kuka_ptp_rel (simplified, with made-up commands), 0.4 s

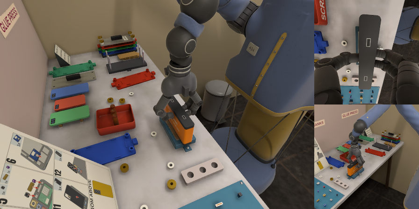R joints 130 7 -114 110 -59 32 13, 620 129 82, -1 0 -100, -100 1 1, 28, tips 0 -26 157, 15 24 159, -15 24 159. Torso joints 490. Camera 842 524 530, -26 -70 -66, -93 37 -2

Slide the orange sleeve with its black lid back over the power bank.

PTP_REL {A1 0.11, A2 0.09, A3 0.06, A4 -0.01, A5 -0.08, A6 0.15, A7 -0.08}
GRIP(33.1)
SET_thumb({thumb_x 0.0, thumb_y -19.3, thumb_z 7.2})
SET_index({index_x 0.0, index_y 16.4, index_z 5.3})
SET_middle({middle_x 0.0, middle_y 16.4, middle_z 5.3})
